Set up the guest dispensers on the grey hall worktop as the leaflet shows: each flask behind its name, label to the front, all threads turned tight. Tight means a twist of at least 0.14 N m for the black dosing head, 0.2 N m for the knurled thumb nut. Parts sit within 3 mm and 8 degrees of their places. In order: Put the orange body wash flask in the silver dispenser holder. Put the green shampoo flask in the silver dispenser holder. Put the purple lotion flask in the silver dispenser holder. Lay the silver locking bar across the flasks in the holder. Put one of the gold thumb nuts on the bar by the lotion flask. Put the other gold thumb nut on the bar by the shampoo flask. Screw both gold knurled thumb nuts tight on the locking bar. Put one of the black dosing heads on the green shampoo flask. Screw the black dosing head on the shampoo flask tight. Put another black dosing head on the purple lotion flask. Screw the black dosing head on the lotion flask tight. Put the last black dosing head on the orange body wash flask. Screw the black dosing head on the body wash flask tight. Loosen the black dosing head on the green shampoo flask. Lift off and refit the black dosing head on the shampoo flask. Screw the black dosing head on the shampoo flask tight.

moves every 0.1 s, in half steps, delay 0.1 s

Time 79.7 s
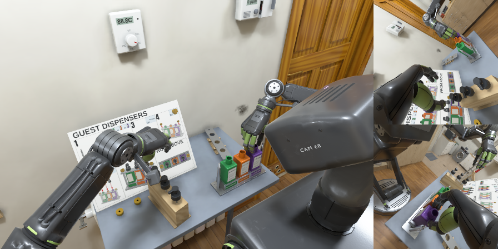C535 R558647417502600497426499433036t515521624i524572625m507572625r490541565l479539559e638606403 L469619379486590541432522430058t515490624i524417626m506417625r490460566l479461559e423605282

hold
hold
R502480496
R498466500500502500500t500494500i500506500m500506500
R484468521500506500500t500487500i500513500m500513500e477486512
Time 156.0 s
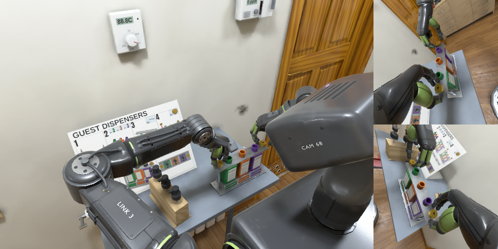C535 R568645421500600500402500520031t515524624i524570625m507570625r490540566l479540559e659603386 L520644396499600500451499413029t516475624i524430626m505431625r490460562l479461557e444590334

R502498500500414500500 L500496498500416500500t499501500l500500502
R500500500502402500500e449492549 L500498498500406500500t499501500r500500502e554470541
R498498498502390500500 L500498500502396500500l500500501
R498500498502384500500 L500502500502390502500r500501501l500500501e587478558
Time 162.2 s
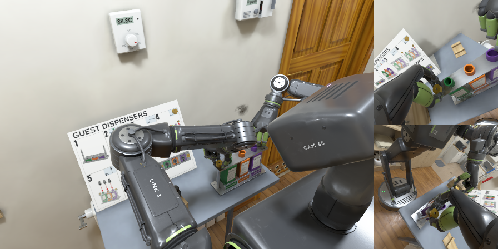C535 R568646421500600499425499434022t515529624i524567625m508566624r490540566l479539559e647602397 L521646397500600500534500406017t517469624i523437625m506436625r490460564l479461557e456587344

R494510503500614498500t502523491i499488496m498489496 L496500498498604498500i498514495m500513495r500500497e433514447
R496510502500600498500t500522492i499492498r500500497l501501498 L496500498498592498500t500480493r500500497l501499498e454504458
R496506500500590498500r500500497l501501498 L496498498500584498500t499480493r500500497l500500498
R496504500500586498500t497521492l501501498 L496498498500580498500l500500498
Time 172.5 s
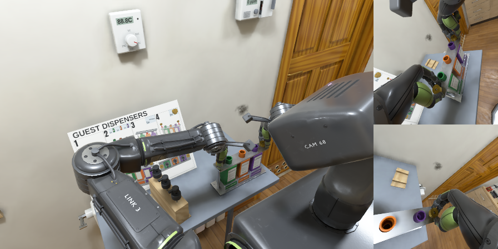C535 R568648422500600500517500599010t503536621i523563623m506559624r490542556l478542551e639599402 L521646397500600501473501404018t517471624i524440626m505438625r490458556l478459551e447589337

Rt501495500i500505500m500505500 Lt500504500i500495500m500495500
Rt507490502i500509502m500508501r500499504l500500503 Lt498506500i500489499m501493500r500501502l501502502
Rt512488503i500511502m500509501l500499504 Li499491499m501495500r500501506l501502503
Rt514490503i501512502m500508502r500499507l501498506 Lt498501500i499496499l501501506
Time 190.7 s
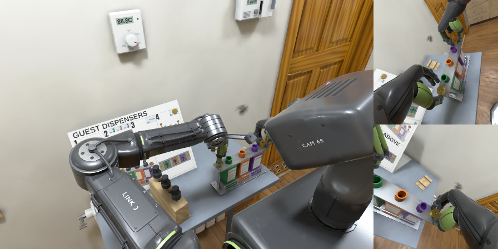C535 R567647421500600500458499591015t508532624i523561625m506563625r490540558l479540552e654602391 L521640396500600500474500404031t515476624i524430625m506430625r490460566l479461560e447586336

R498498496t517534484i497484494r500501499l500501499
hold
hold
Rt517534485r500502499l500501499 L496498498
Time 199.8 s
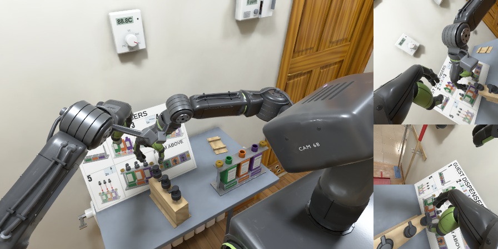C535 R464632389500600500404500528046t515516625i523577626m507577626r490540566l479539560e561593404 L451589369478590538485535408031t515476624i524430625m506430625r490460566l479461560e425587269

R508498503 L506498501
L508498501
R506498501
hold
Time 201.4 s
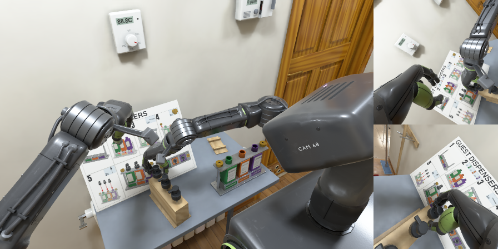C535 R467650391500600500410500544036t515522624i523573625m506574625r490540565l479539559e562602405 L452590370478590538485535408031t515476624i524430625m506430625r490460566l479461560e425588270

Rt500503500i500495500m500495500l500500501
Rt500511500i500489500m500488500
Ri500489500m500488500
Rt500501500i500499500m500499500
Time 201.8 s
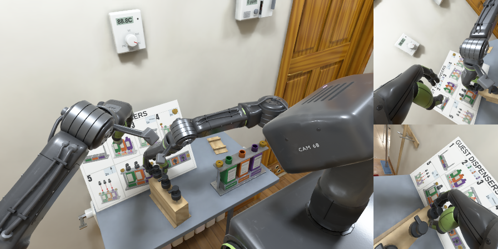C535 R467650391500600500410500544026t515525625i524567626m507567626r490540566l479539560e562602405 L452590370478590538485535408031t515476624i524430625m506430625r490460566l479461560e425587270

Rt501506498i499499499m499499498r500500498l500500499
Rt501515496i498496498m499496497r500500497l501500497
Rt502519495i499492498m499492497r500500497
Rt501517495r500500497l501501497
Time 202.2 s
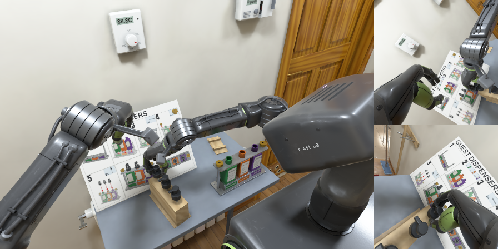C535 R467650391500600500410500544025t515527624i524568625m506567625r490540564l479539558e562602405 L452590370478590538485535408031t515476624i524430625m506430625r490460566l479461560e425587270

Rt501518495i499489497m500490497r500500497
Rr500500497l501500498
Rr500500497l500500498
Rt502518495l500500498
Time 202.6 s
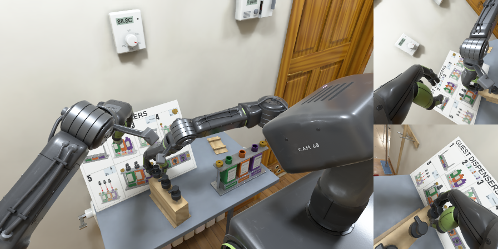C535 R467650391500600500410500544024t515528624i524567625m506567625r490540560l479539555e562602405 L452590370478590538485535408031t515476624i524430625m506430625r490460566l479461560e425587270

R502494500r500501497l500500498
R502480500
R504462498l500501498
R504440498
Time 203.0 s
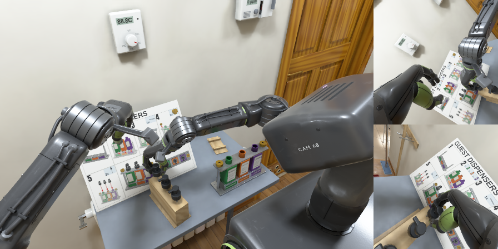C535 R467646391500600500410500544024t515528624i524567625m506567625r490541558l479540552e562600405 L452590370478590538485535408031t515476624i524430625m506430625r490460566l479461560e425587270

R504424498r499501499
R502418498e495454491
R506418499500498500500t503518495r500501499l500501499
R528416505500486500500
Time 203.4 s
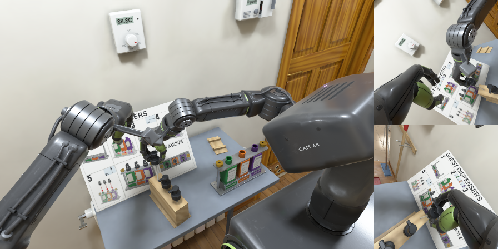C535 R467629391500600500410500544024t515528624i524567625m506567625r490541557l478541551e562591404 L452589370478590538485535408031t515476624i524430625m506430625r490460566l479461560e425587270

R553420509500472500500 L504498500
R577432513500462502500r499502499
R593446515498454502500
R601460515498446500500
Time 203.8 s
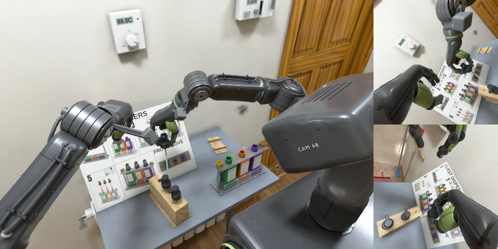C535 R482615394500600500402500518024t515527624i524567625m506567625r490543556l478542551e577588409 L452590370478590538485535408031t515476624i524430625m506430625r490460566l479461560e425587270

R603468516500442500500e582520522
R605474516500440500500e579522515
R607480516500440500500e571526511
R607488516500444498500e566526506
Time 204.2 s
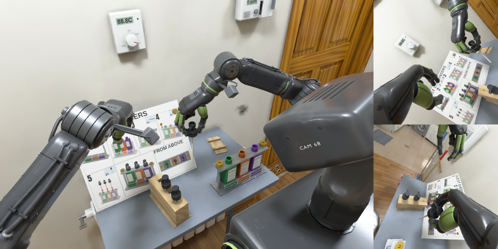C535 R505609397499600501403500474024t515527624i524567625m506567625r489543556l478542551e595593413 L452590370478590538485535408031t515476624i524430625m506430625r490460566l479461560e425588269

R607490518498448498500
R601498517498454498500
R591506515498462500500
R569514511500474500500
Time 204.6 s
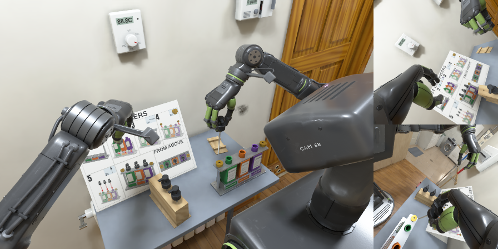C535 R526609401499600500418499443024t515527624i524567625m506567625r489543556l478542551e608599413 L452589370478590538485535408031t515476624i524430625m506430625r490460566l479461560e425588269

R544518506500486498500
R520512502
R506504499498498498500
hold
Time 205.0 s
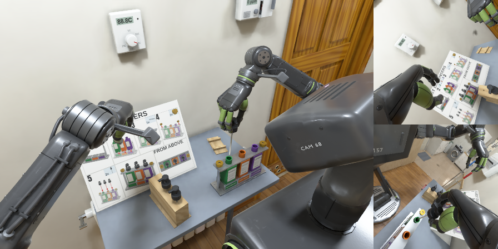C535 R532611402500600500422500438024t515527624i524567625m506567625r489543556l478542551e612601413 L452589370478590538485535408031t515476624i524430625m506430625r490460566l479461560e425587269

hold
hold
hold
R500512500502498500500
R498530502502494498500
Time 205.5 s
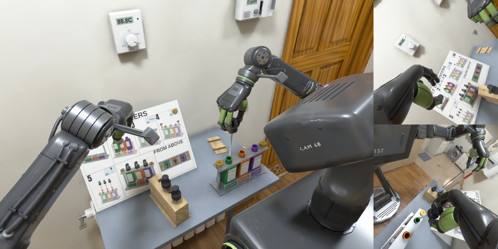C535 R532612402500600500422500437024t515527624i524567625m506567625r489543556l478542551e611602413 L452589370478590538485535408031t515476624i524430625m506430625r490460566l479461560e425587270

R500548500500482498500
R502560500500468500500e492528501
R502566500502460502500
R502566498502460500500
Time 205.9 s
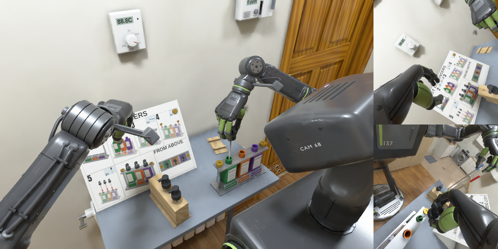C535 R531623402501600501434501425024t515527624i524567625m506567625r489543556l478542551e610608413 L452589370478590538485535408031t515476624i524430625m506430625r490460566l479461560e425587269

R502568498500460500500
R500564498500460500500
R502552498502468500500t501518494
R502538498502478500500
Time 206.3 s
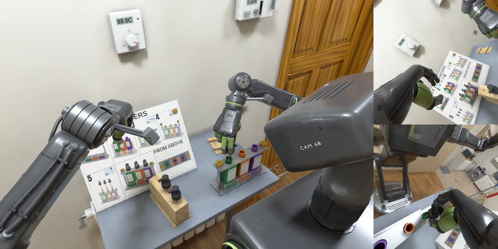C535 R531638402501600501460501408024t515527624i524567625m506567625r489543556l478542551e605615413 L452590370478590538485535408031t515476624i524430625m506430625r490460566l479461560e425587269

R502518498500488500500
R502504498
hold
hold
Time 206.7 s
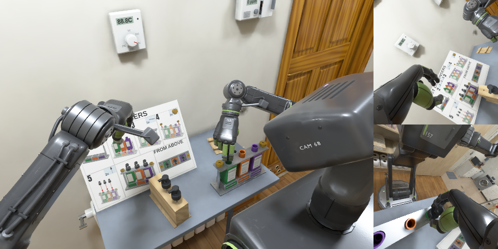C535 R531642402501600501467501406024t515528624i524567625m506567625r489543556l478542551e604617413 L452589370478590538485535408031t515476624i524430625m506430625r490460566l479461560e425587269

R502500498
R502504496500502502500
R504506496500504502500
R504508498
R502508500
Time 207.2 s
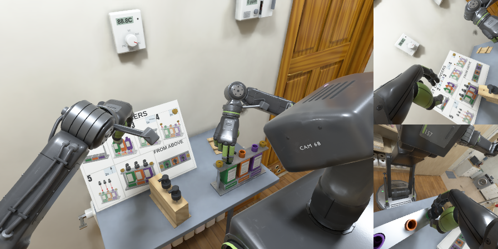C535 R531644402500600501466501406024t515528624i524567625m506567625r489543556l478542551e605618412 L452589370478590538485535408031t515476624i524430625m506430625r490460566l479461560e425587269

R502508500
R502506498
hold
hold
R502502500498518500500
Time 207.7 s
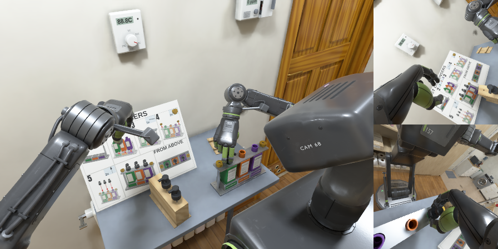C535 R531645402500600501466501406024t514527624i524566625m506567625r489543556l478542551e605618412 L452589370478590538485535408031t515476624i524430625m506430625r490460566l479461560e425587269

R502502500498540500500e532498497
R502502500498570500500
R502502500498596500500
R502502500500606500500t503518495i498490497
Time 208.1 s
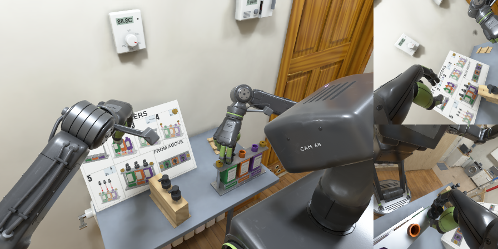C535 R531645402500600500432500426024t514527624i524566625m506566625r489543556l478542551e617618410 L452590370478590538485535408031t515476624i524430625m506430625r490460566l479461560e425587270

R502502498500606500500
R502502498498602500500
R502502498498600500500
R502504498500598500500
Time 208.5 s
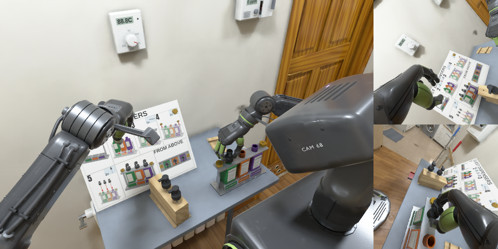C535 R531645402501600500400501495024t514527624i524566625m506566625r489543556l478542551e628615407 L452589370478590538485535408031t515476624i524430625m506430625r490460566l479461560e425587270

R500504498500596500500
R500504496500598498500
R500504498500604498500
R500504498500610498500
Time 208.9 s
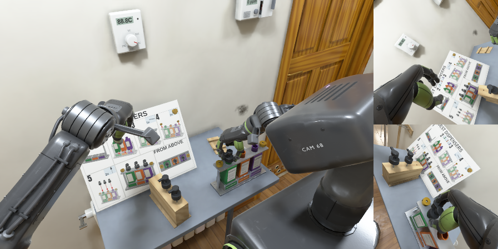C535 R531645401500600500423500564024t514527624i524566625m506566625r489543556l478542551e618614411 L452589370478590538485535408031t515476624i524430625m506430625r490460566l479461560e425587270

R500506498500612498500e386468521
R500506498500612498500t505519494i498491498e390432516
R500506498500610498500e397392502
R500504498500600496500e412390492
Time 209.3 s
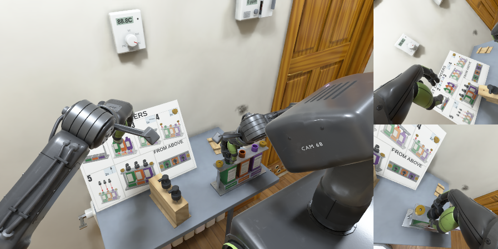C535 R531645401499600499495501600024t513527624i523565625m506566624r489543556l478542551e596601414 L452590370478590538485535408031t515476624i524430625m506430625r490460566l479461560e425588270

R502504500500574496500e437422486
R502504500500548498500e463454488
R502504500500524500500
hold
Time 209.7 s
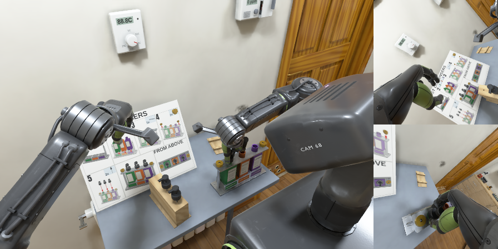C535 R531645401500600500542500591024t514527623i523566625m506566625r489543556l478542551e587589411 L452590370478590538485535408031t515476624i524430625m506430625r490460566l479461560e425587270

hold
hold
R502502498500498500500t503513497i499494498m500494498e500488498
R504500496500494500500t501503500i500499500m500499500e504480496
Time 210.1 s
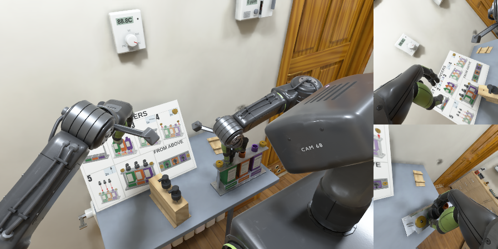C535 R531645401500600500543500590024t514527623i523566625m506566625r489543556l478542551e587588411 L452589370478590538485535408031t515476624i524430625m506430625r490460566l479461560e425587270

R504496496500482500500t500498500i500501500m500501500e514470495
R504490498500466500500t500497500i500503500m500503500e525462492
R504486498500438502500t500494500i500506500m500507500r500499501l500500501e555472497
R504486496498412502500t500492500i500508500m500508500r500498504l500499504e582490500
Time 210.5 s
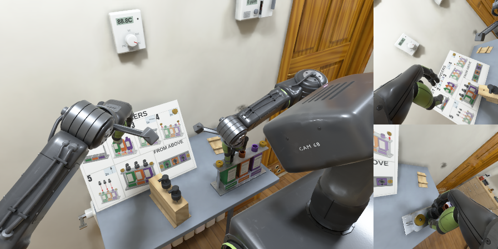C535 R531644401500600500524500597030t514524624i523569625m506569625r489543556l478542551e593581410 L452590370478590538485535408031t515476624i524430625m506430625r490460566l479461560e425587270

R506492499500402500500t500495500i500506500r500499503l501497504
R506496501500400502500t501498500r500499506l501499504
R504498500500400502500l500500503
R502498500500402502500l500500503e602530483
